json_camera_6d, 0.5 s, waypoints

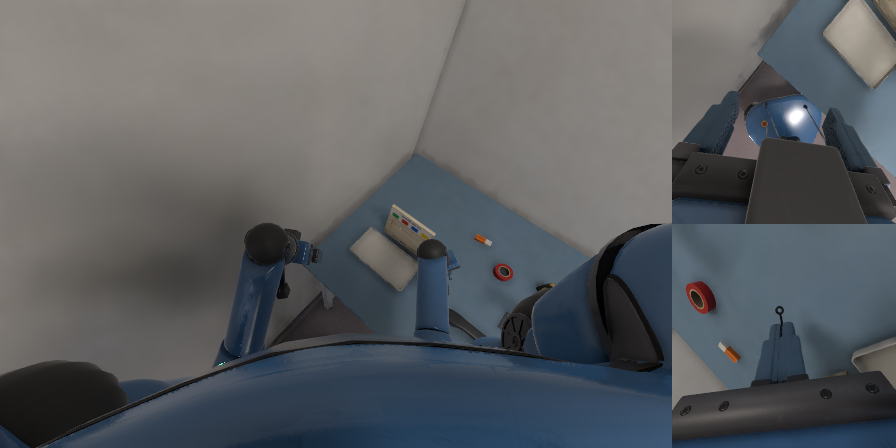R 376 160 900, 50 37 78, -84 40 36, 1. L -93 77 685, 12 19 97, 98 16 -15, 94. Base. Camera 934, 0 -49 -87
{"right": {"position": [0.376, 0.160, 0.900], "rotation": [0.181, 0.840, -0.511, -0.844, 0.400, 0.358], "gripper": 0.001}, "left": {"position": [-0.093, 0.077, 0.685], "rotation": [0.184, -0.969, 0.166, 0.975, 0.159, -0.155], "gripper": 0.094}, "base": [0.000, 0.000, 0.000]}

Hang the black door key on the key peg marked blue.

{"right": {"position": [0.316, 0.146, 0.896], "rotation": [0.585, 0.364, -0.724, -0.287, 0.929, 0.235], "gripper": 0.000}, "left": {"position": [-0.094, 0.077, 0.686], "rotation": [0.184, -0.969, 0.166, 0.975, 0.159, -0.155], "gripper": 0.094}, "base": [0.000, 0.000, 0.001]}
